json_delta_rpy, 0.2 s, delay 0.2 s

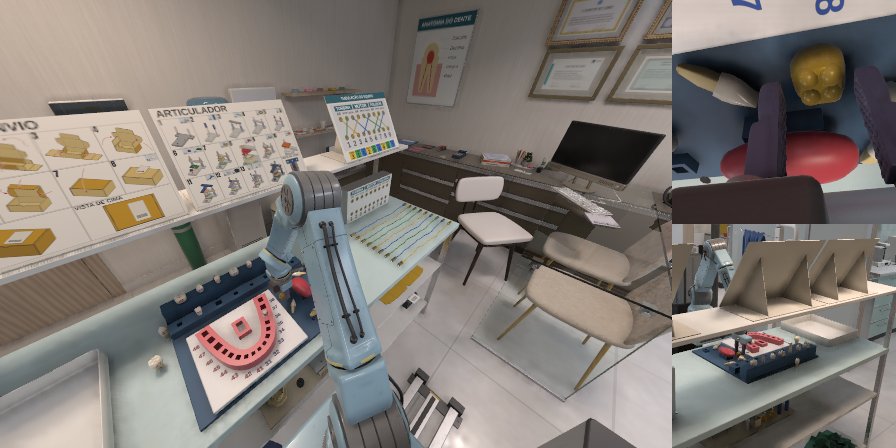R 509 -104 41, 0 -5 -100, 100 2 0, 38. Base. Camera 5 124 696, 61 -57 -56, -68 -73 0

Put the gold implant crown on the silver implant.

{"arm": {"position": {"x": 1.0, "y": 0.0, "z": -2.9}, "rotation": {"roll": 0.1, "pitch": 0.3, "yaw": 0.1}, "grip": 0.45}}
